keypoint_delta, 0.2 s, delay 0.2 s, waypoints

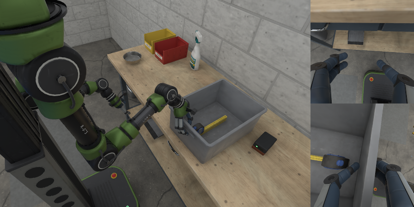R 148 735 550, 25 88 -40, -68 -13 -72, 14, tips 0 -15 146, 12 16 147, -12 16 147. L -193 890 846, 37 86 35, 50 14 -86, 68, tips 0 43 146, 12 -42 147, -12 -42 147. Camera 1759, 0 71 71, 100 0 0

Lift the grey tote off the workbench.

R500500500490498490509502510t500506500i500492500m500492500 L501500500500500497496498505t500500500i500500500m500500500
